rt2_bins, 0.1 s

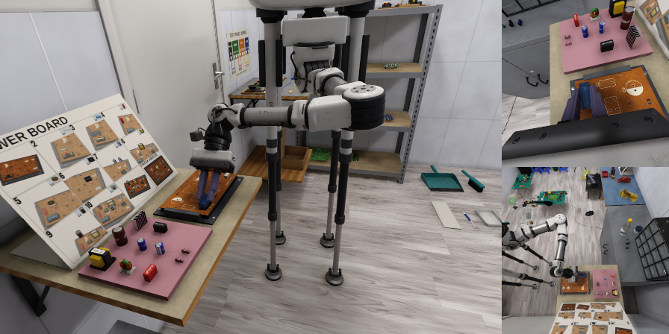R 677 -278 35, 70 -12 -71, -17 -99 0, 18. Base. Camera 1258 -48 437, -87 -16 -47, -15 99 -6

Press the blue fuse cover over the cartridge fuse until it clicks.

0 128 128 128 128 128 128 233 128 128 128
